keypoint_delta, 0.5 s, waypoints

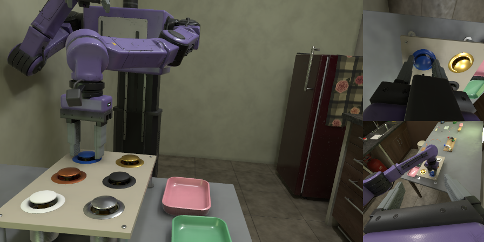R -279 -118 874, 40 50 -77, -89 0 -46, 94. L -190 222 584, 0 100 0, 99 0 -13, 46. Camera 316, 2 23 97, 100 -8 0

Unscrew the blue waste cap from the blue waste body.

R500500500 L500502500483500502519500497
